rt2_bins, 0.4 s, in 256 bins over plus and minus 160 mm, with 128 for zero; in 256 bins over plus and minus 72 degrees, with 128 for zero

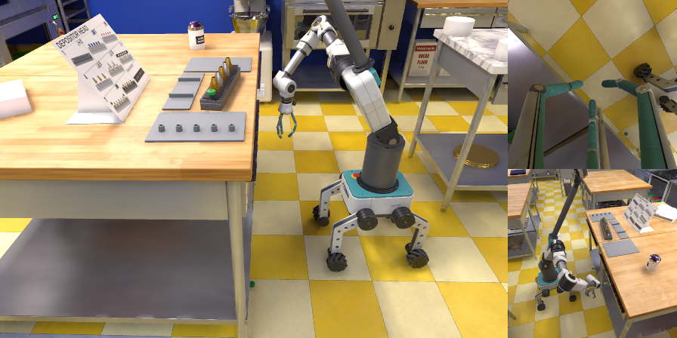R 409 -430 439, 3 1 -100, -29 96 0, 44, tips 0 -28 199, 25 14 199, -24 14 200. Base. Camera 647 1380 1438, -3 -83 -56, -100 4 -2

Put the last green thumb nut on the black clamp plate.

0 122 121 68 127 124 133 191 128 128 128 128 128 128 128 128 128 128 128 128
